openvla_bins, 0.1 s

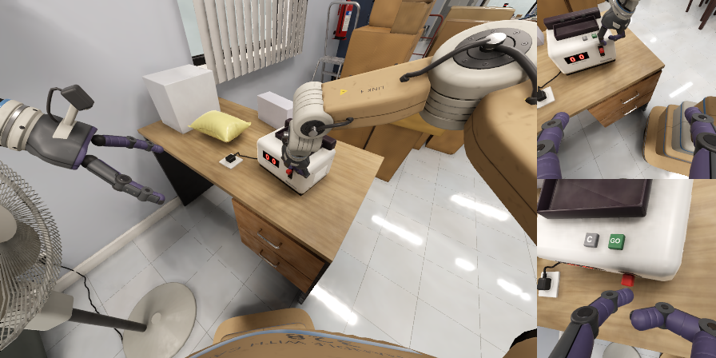R 76 -42 616, 0 21 98, 73 67 -14, 0, tips 0 0 146, 0 12 108. L -215 -18 341, 65 30 70, 39 66 -64, 126, tips 0 75 146, 0 -74 147. Camera 576, 0 -69 -72

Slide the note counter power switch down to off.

127 128 135 128 128 128 0 128 128 128 128 128 128 128 128 128 128 128 128 255 128 128 128 128 128 128
